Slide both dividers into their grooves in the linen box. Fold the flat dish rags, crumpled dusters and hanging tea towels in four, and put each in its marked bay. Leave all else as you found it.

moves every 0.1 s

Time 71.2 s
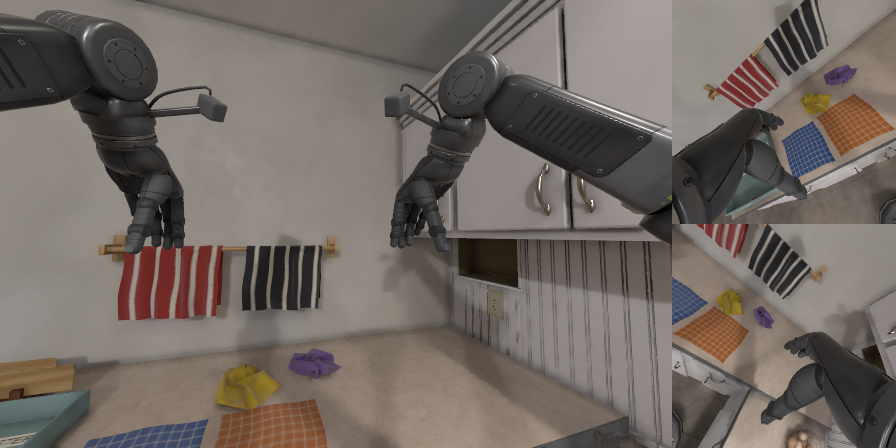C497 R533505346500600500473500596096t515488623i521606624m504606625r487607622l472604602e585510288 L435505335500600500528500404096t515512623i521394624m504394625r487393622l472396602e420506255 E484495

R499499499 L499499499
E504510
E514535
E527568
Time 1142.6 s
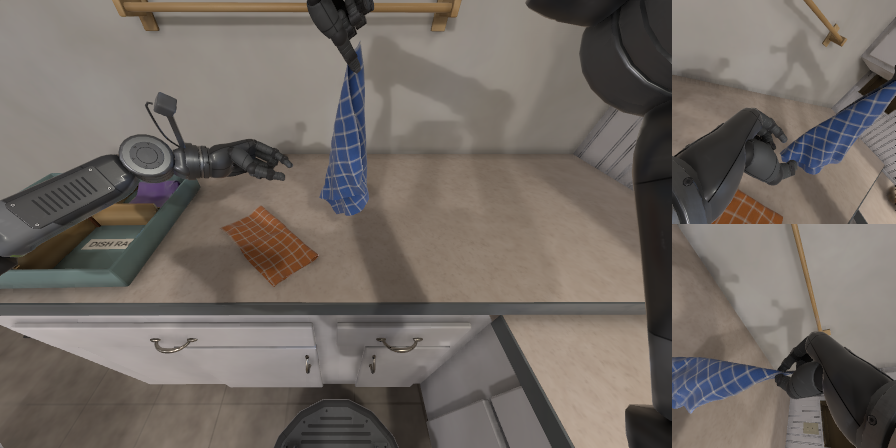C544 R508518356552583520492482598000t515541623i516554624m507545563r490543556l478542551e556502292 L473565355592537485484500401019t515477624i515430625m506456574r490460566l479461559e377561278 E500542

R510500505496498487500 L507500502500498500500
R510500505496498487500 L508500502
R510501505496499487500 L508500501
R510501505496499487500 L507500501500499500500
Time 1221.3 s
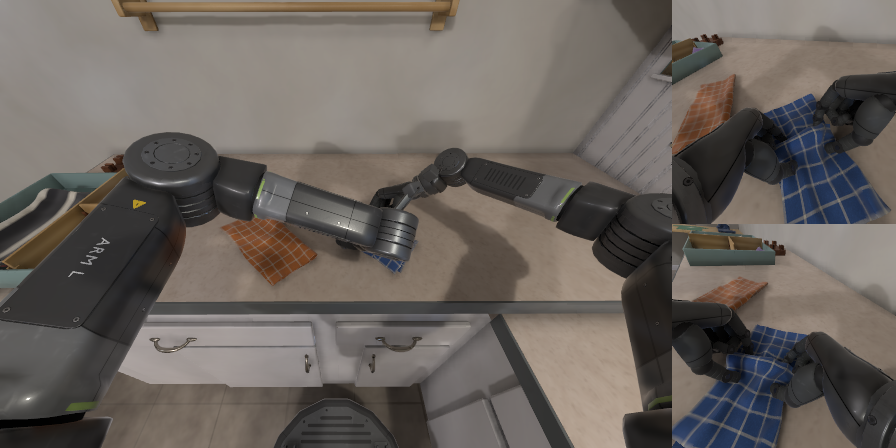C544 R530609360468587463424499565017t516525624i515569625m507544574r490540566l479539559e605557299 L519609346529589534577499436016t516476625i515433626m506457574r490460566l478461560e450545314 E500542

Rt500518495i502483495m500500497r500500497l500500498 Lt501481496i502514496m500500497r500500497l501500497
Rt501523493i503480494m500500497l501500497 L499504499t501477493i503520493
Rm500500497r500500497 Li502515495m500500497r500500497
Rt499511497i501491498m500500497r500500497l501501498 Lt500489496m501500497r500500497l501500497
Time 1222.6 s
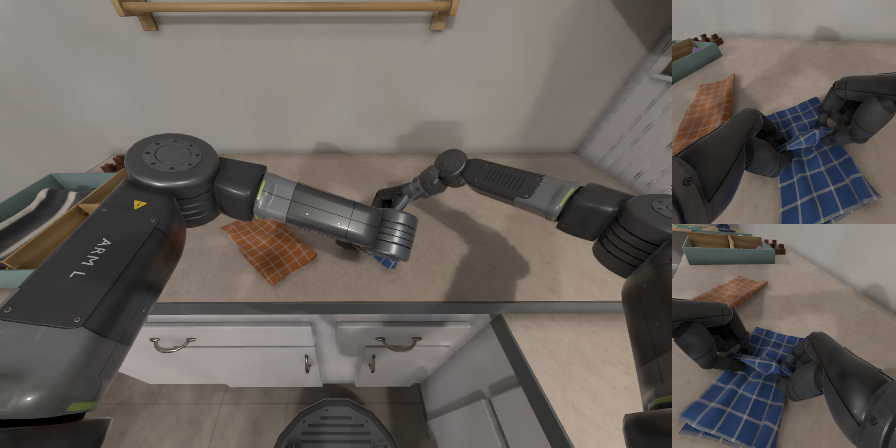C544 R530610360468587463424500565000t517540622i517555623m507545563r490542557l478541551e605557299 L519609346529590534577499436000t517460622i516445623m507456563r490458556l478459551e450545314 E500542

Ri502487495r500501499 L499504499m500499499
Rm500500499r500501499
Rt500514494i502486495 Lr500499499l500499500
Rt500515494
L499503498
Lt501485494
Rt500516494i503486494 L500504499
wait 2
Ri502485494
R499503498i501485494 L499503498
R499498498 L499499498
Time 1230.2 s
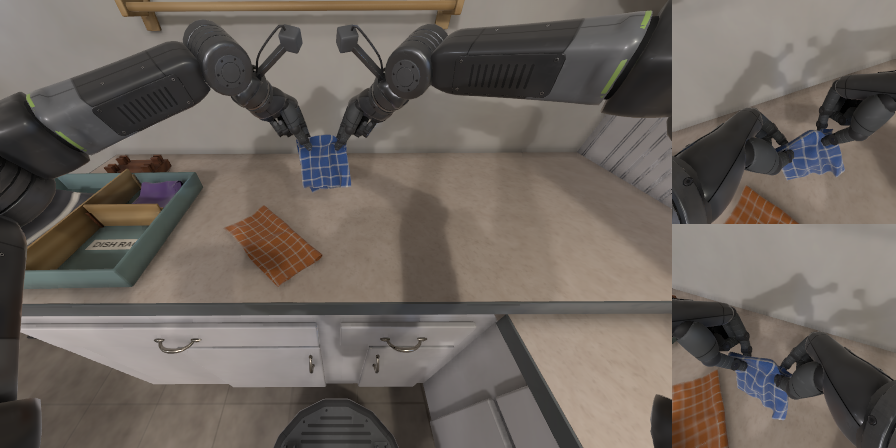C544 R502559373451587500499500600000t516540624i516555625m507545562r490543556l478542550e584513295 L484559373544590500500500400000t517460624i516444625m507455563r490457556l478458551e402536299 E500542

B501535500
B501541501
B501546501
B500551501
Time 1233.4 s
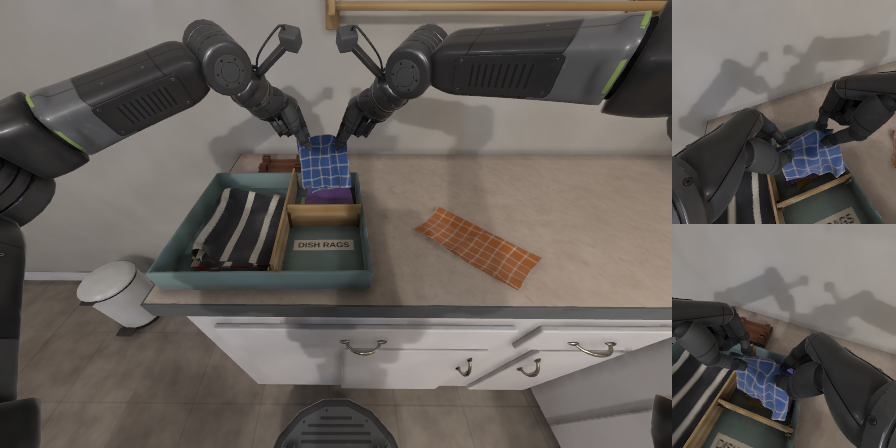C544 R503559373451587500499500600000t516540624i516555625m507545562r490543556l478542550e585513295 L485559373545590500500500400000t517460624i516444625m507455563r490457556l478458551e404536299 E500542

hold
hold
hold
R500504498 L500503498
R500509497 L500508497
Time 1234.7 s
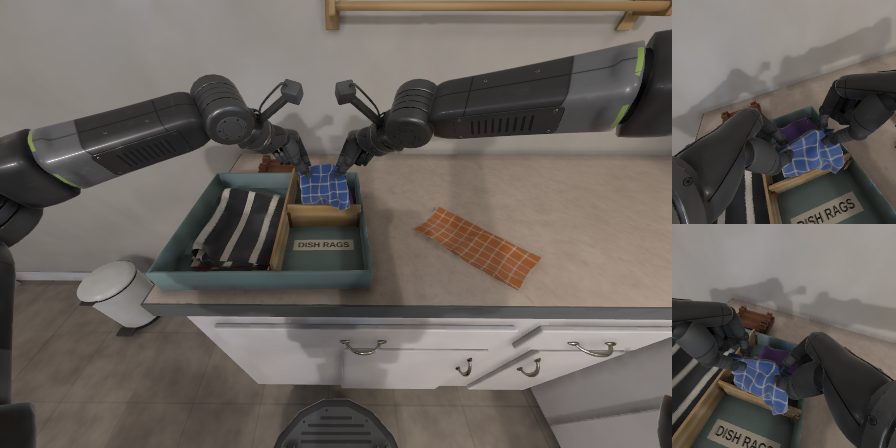C544 R503573365451587504501495600000t516540624i516555625m507545562r490543556l478542550e589513293 L485573365544590504500505400000t517460624i516444625m507455563r490457556l478458551e396542296 E500542

R501515477505500500500e513510500 L501515477505500500500
R500514477505500500500e513512501 L500514477504500500500
R500514477505500500500e511511501 L500513477504501500500
R500513476505499500500e510509500 L501512476505501500500
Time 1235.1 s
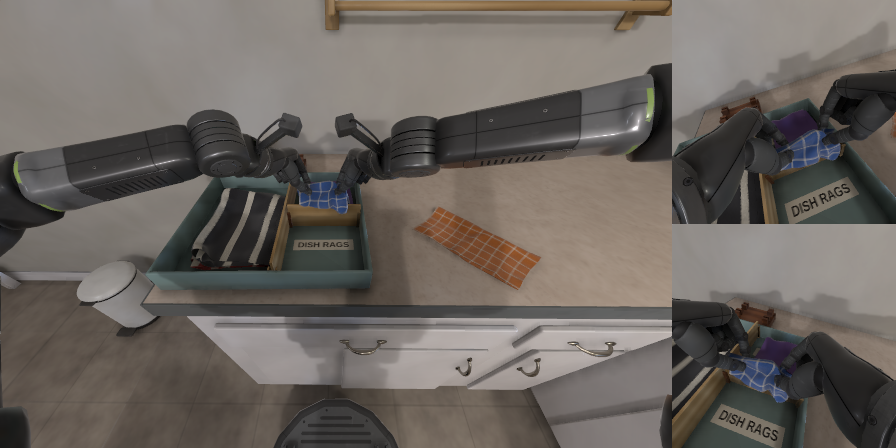C544 R503579356452587510501489599000t516540624i516555625m507545562r490543556l478542550e594517293 L484579356544589510499511401000t517460624i516444625m507455563r490457556l478458551e392545293 E500542

R500512476505499500500 L500512476505500500500
R500512476505500500500 L500512476505500500500
R500512476505500500500 L500511476505500500500e492507492
R500512475505500500500 L501511475505500500500e492505493
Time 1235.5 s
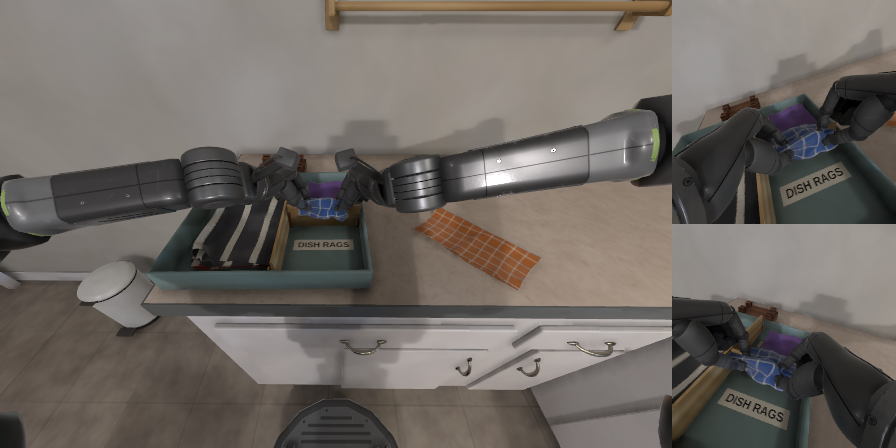C544 R503584348452586516501482598000t516540624i516555625m507545562r490543556l478542550e597521294 L484584348544588516499518402000t517460624i516444625m507455563r490457556l478458551e388549290 E500542

R500510475504500500500 L500511475504500500500
R500511475504500500500 L500512475504500500500
R500510476503500500500e501509503 L500511476503500500500
R500511476503500500500e500508504 L500512476502500500500
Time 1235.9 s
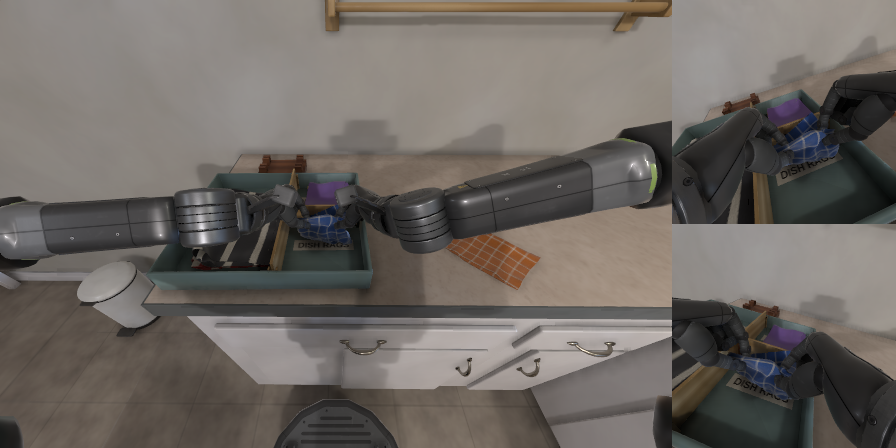C544 R503588340452585520501477597000t516540624i516555625m507545562r490543556l478542550e599525295 L484588340544587521500523403000t517460624i516444625m507455563r490457556l478458551e385552288 E500542

R500511477502500500500e498506504 L501511477502500500500
R500511479 L501510480
R500510483501500500500 L500509484
R501507488 L500506488
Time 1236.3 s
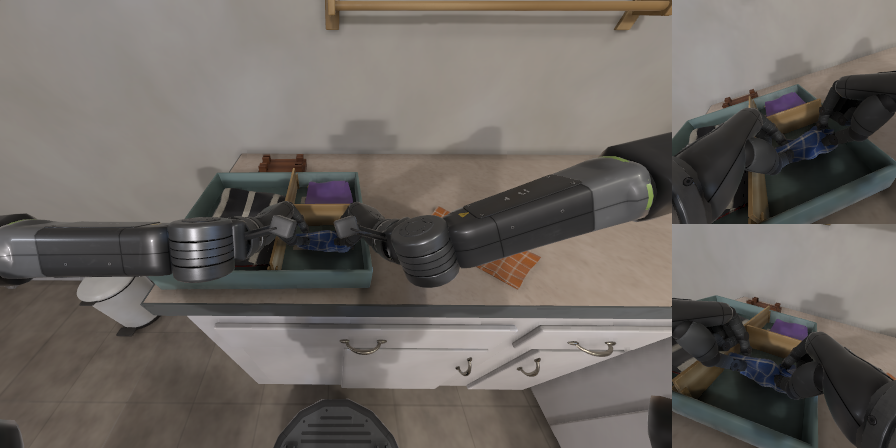C544 R502592331452584523501474597000t516540624i516555625m507545562r490543556l478542550e598528297 L484592331544587523500525403000t517460624i516444625m507455563r490457556l478458551e384555287 E500542

R500503493 L500503492
L501500496501500500500
hold
hold
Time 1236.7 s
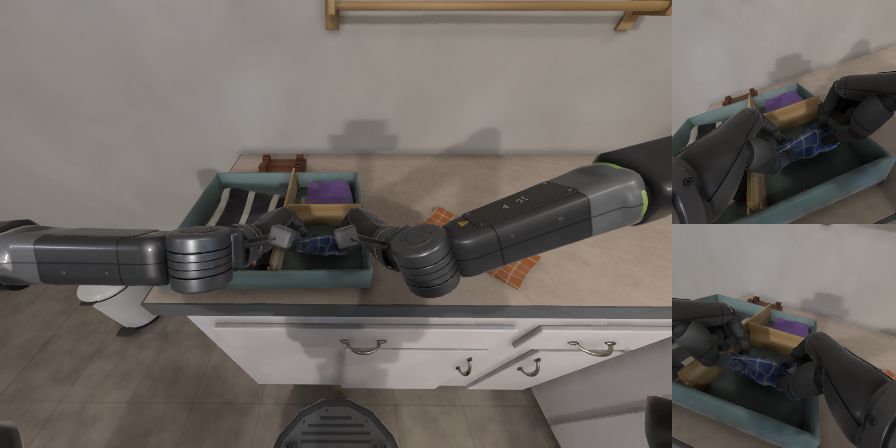C544 R502593330451584523501474597000t516540624i516555625m507545562r490543556l478542550e598529298 L484593330544587523500526403000t517460624i516444625m507455563r490457556l478458551e384556287 E500542

hold
R501499499
L500500499
R501501497 L500501497
R500502494 L500503495
R500503493 L500503493
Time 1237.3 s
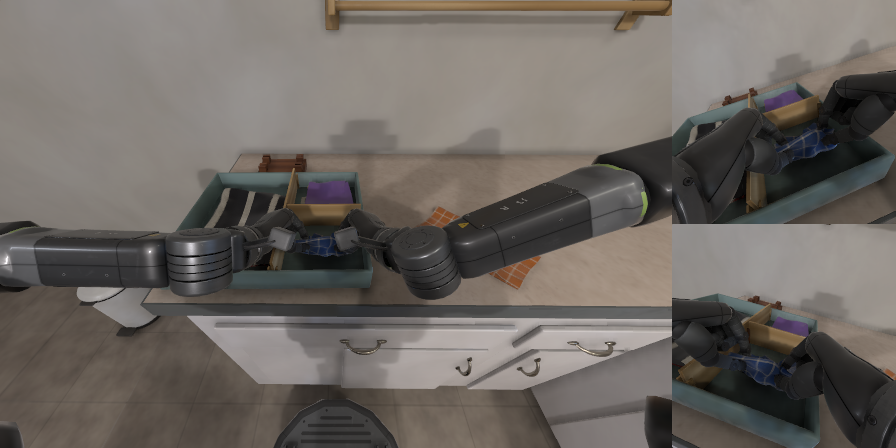C544 R503594329452584523501474597000t516540624i516555625m507545562r490543556l478542550e598529298 L484594329544587523500526403000t517460624i516444625m507455563r490457556l478458551e384556287 E500542

R500503493l500499500 L500503494
Rt500505498i501495498m500500502r500499502l500499501 L500501496500500501500t499495498i501506498m500500502r500501502l500501501
Rt500499500i500501500m499499507r500499504l501498505 Lt499502500i500501500m500501504r500502507l501501502
Rt499495501i499504501m499500507r500498509l501497508 Lt498505501i499497501m499501509r500502506l501502507
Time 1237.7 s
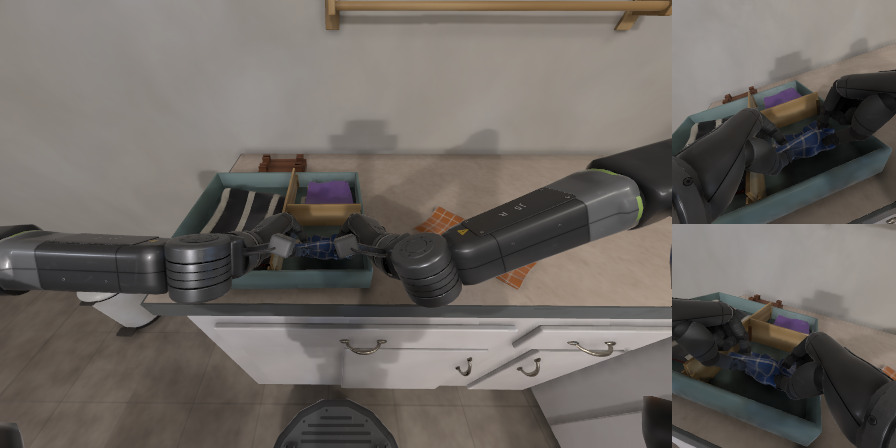C544 R502595327451584523501474597000t516539624i516555625m507544565r490542558l478541552e598530298 L484595327544587523499526403000t516460624i516444625m507455564r490458558l478459552e384557287 E500542

Rt499494501i499504501m499499509l501498507 Lt498506501i499496501m499501506r500501508l501502505
Ri499504501 Ll500501503
R500498499t500497500i500502500m500499504r500500502 Lt500503500m500500502r500501503l500500502
Rt500498500i500503500l500500501 L500498499t500503500i500497500m500500502r500500501l500500502
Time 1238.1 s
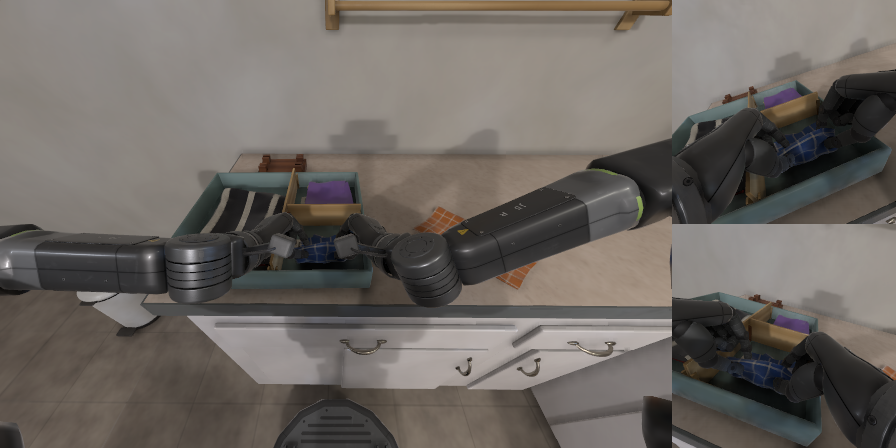C544 R502595327451584523501474597004t515533625i515560626m506543574r490541565l478539559e597530298 L484595327543587523499526403003t515466625i516440626m506456571r490460566l478461557e384557287 E500542

Rt500499500i500501500m500500501 Lt500501500i500499500m500500502
R501497498t500496500i499504500 L500497499499500500500t500504500i499496500m500500502
R501496498499500500500t500498500i499502500 L501496498t500502500i499498500m500500502l500500501
R501495498498500500500t500495500i499505500 L501495498498500500500t500505500i499495500
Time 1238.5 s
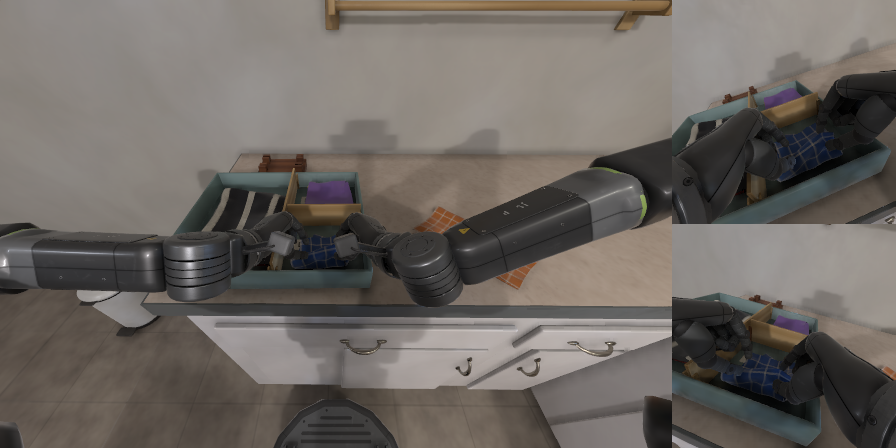C544 R502594327452584523501474597008t515530625i515563626m506543575r490541566l478539560e598529298 L484594327544587522499525403007t515469624i515438626m506456574r490460566l478461559e384556287 E500542

R500495499498500500500t500499500i500501500 L501495498t500501500i500498500
R500496499498500500500t500496500i500504500 L500496499498500500500t501504500i500496500e499493499
R500496499 L500497499
L500498499499500500500
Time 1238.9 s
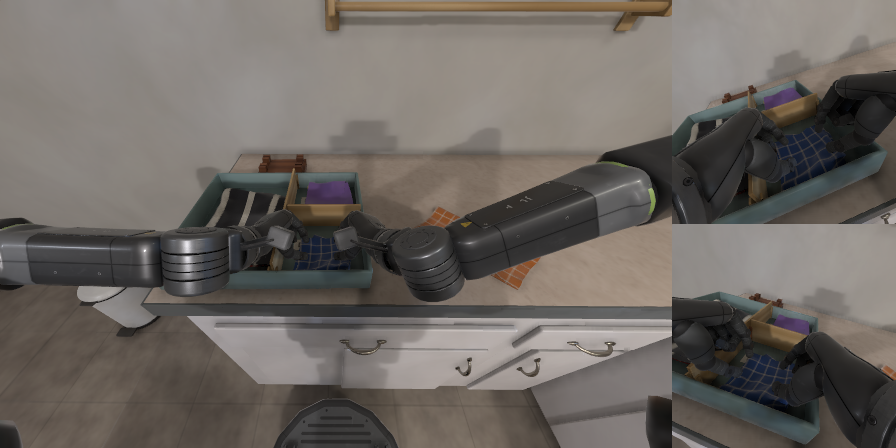C544 R502593327452585521501477597012t515528625i515565626m506543575r490541566l478539560e598528297 L484593327544588521499523403012t515472624i515435626m506456574r490460566l478461559e384554287 E500542

Lt500501500
hold
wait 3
R502500500
hold
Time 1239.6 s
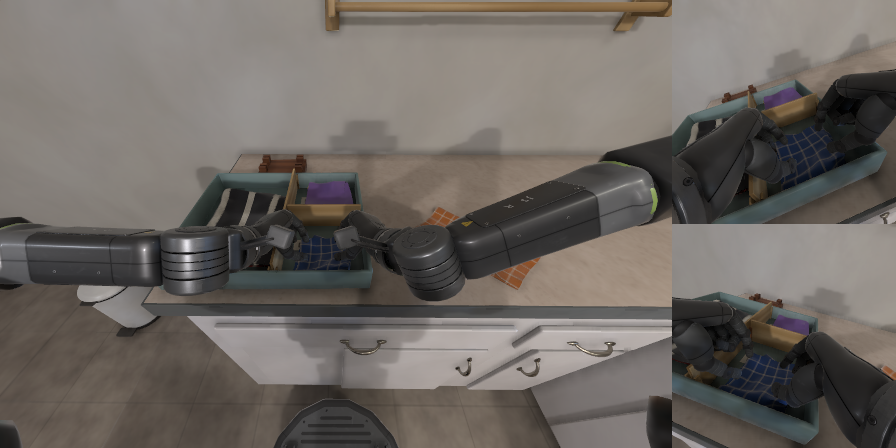C544 R503593327452585520501477597014t514526625i515567626m506543575r490541566l478539560e598528297 L484593327544588520499523403014t515474624i515434626m506456574r490460566l478461559e384554287 E500542

hold
hold
R501495499498500500500i500501500 L500495500499500500500t500501500i500498500
R501491500497500500500t501499500i500502500e501488493 L500490500497500500500
R502484501495500500500t501497500i500503500 L499484501495500500500t500503500i500497500
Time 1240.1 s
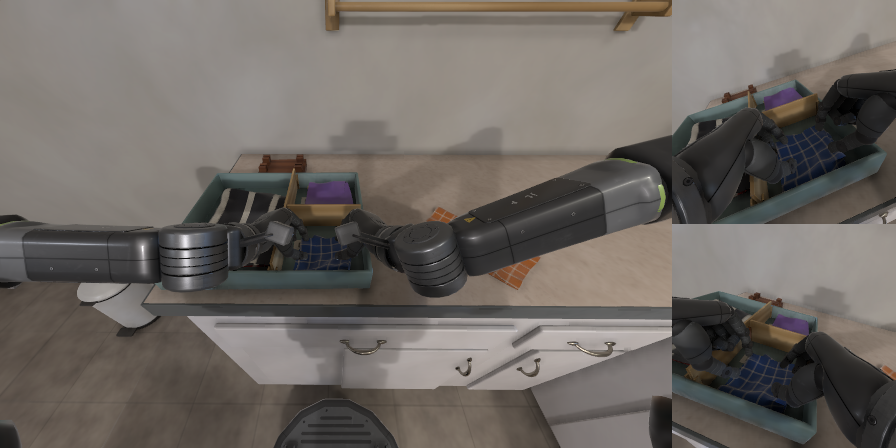C544 R503592327452585519501479598015t515526624i515567626m506543575r490541566l478539560e599526296 L484592327544588519499521402015t515474624i515432626m506456574r490460566l478461559e384553287 E500542

R503480502493500500500t500499500i499502500 L497480502493500500500t500502500
R504477503492500500500t500496500i500504500 L496478504493500500500t500504500i500496500
R505478504492500500500t500499500i500502500 L495478505493500500500t500501500i500498500
R507480508493500500500t500495500i500505500 L494480508493500500500t500504500i500496500
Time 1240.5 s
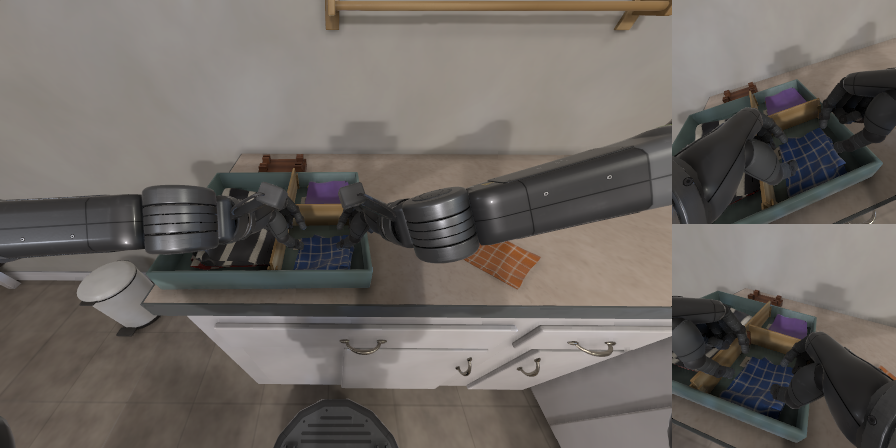C544 R504584328452587510501489599019t515523624i515571626m506543575r490541566l478539560e601519290 L483584328544589510499512401020t515478624i516429626m506456574r490460566l478461559e383547285 E500542

R508480511493500500500t500499500i500501500e506486485 L492480511493500500500t500501500i500499500e498487494
R511481515494500500500t500495500i500504500e506487486 L490481516493500500500t500505500i500496500e498488493
R512482517494500500500t500499500i500501500 L489482518494500500500t500502500i499499500
R511486516495500500500t500496500i499504500 L491486516496500500500t500504500i499496500
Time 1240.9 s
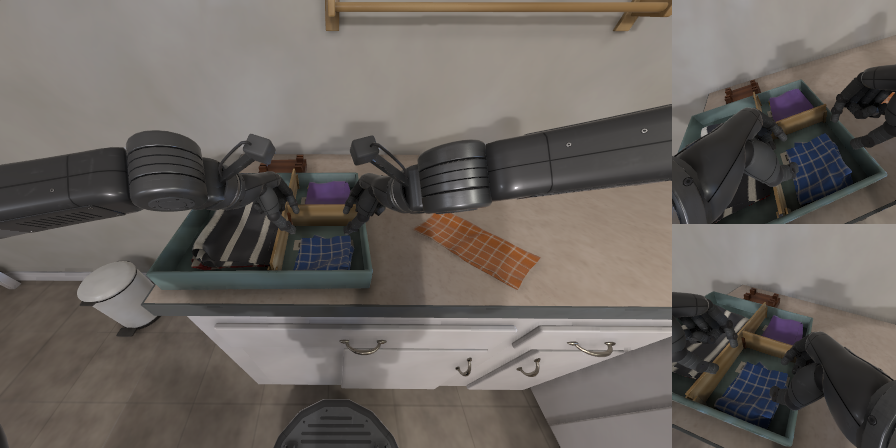C544 R508578333452588503501497600025t515519624i516574626m506543575r490541566l478539560e604515285 L479578334544590502499503400025t515481624i515426626m506456574r490460566l478461559e382544283 E500542

R508490512 L493489511497500500500
R505494506499500500500 L496494506
hold
L500499499
